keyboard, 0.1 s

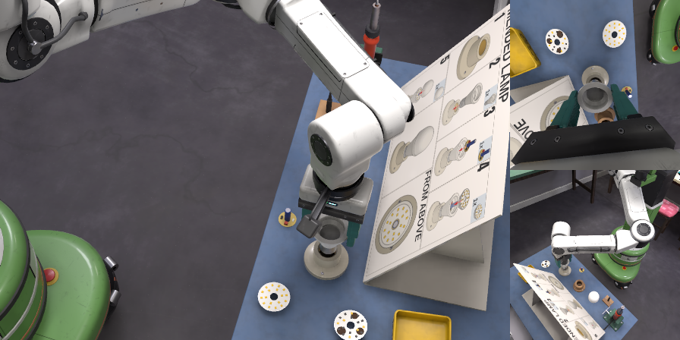R 111 1028 620, 0 100 -1, -95 0 32, 57. Camera 1126, 0 82 58, 100 0 0

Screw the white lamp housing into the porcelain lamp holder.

> f2 x8
